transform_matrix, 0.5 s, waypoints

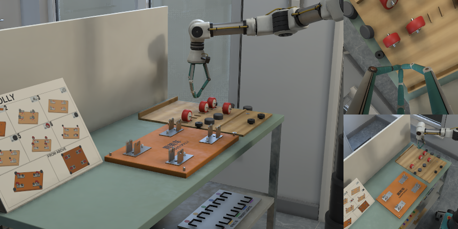R 652 -494 55, 0 0 -100, 96 27 0, 3, tips 0 -6 199, 8 4 200, -7 4 200. Base. Camera 166 1818 636, 24 -93 -27, -97 -25 0
matrix: -0.270 0.963 0.005 0.652 0.963 0.270 0.000 -0.494 -0.001 0.004 -1.000 0.055; gripper: 0.003; thumb: 0.000 -0.006 0.199; index: 0.008 0.004 0.200; middle: -0.007 0.004 0.200
base: 0.000 0.000 0.000

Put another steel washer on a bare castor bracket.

matrix: -0.263 0.965 0.002 0.653 0.965 0.263 0.005 -0.277 0.005 0.003 -1.000 0.082; gripper: 0.000; thumb: 0.000 0.001 0.197; index: -0.003 -0.002 0.196; middle: 0.003 -0.002 0.196
